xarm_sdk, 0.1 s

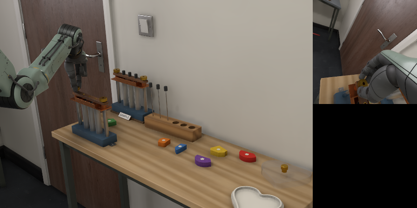R 594 407 198, 0 0 -100, 53 85 0, 18, tips 19 36 149, 31 72 150, 8 74 150, -14 52 68. Base. Camera -97 -1155 749, 53 77 -36, 81 -58 -5
arm.set_servo_cartesian([594.4, 407.2, 197.6, 179.8, -0.2, 147.7])
arm.set_gripper_position(133)
arm.move_thumb(19.0, 36.0, 148.6)
arm.move_index(30.8, 72.5, 150.2)
arm.move_middle(7.6, 73.7, 149.7)
arm.move_ring(-13.7, 51.9, 67.8)
base.move(0.0, 0.0, 0.0)

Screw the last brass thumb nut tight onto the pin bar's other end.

arm.set_servo_cartesian([594.5, 407.3, 197.5, 179.8, -0.2, 131.2])
arm.set_gripper_position(23)
arm.move_thumb(21.3, 55.8, 142.7)
arm.move_index(29.4, 62.1, 147.4)
arm.move_middle(7.3, 65.7, 146.6)
arm.move_ring(-13.7, 52.0, 67.8)
